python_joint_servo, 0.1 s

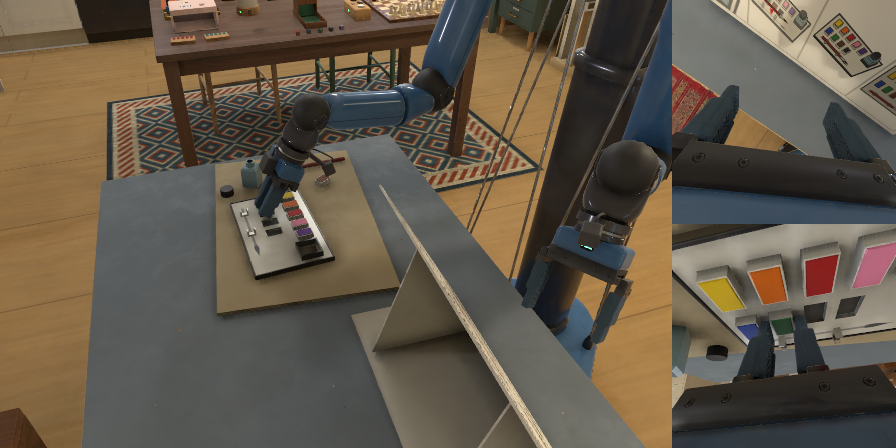R joints -2 16 87 -8 -74 15, 640 -223 856, 49 -11 -87, 21 98 0, 25. L joints 21 -9 130 0 -91 167, 435 353 929, 47 18 -87, 17 -98 -11, 94. Torso joints 690. Base. Camera 981 620 1505, -41 -67 -62, -85 53 -1
right.servo_j([-0.038, 0.274, 1.521, -0.133, -1.288, 0.255])
right.gripper.move(0.025)
left.servo_j([0.369, -0.161, 2.276, 0.002, -1.591, 2.920])
left.gripper.move(0.094)
torso.move(0.690)
base.move(0.000, 0.000, 0.000)

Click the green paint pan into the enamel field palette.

right.gripper.move(0.035)
base.move(0.000, 0.000, 0.001)
